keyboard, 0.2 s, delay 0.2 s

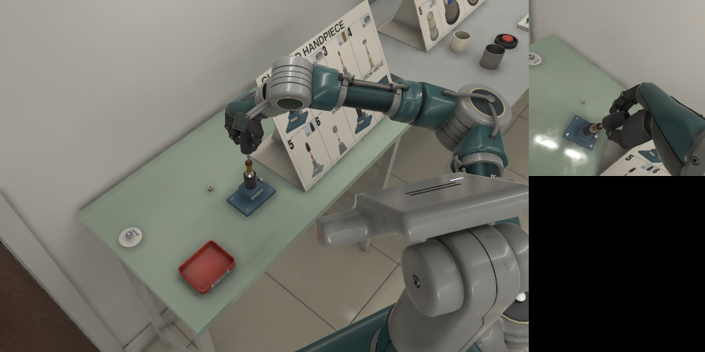R -54 669 648, 0 100 0, -73 0 68, 21, tips 15 28 124, 24 64 125, 6 63 125, -10 43 56, -22 42 51. Base. Camera 864, -2 77 64, 100 3 0

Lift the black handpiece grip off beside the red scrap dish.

> a14 f26 s29 q6 x15
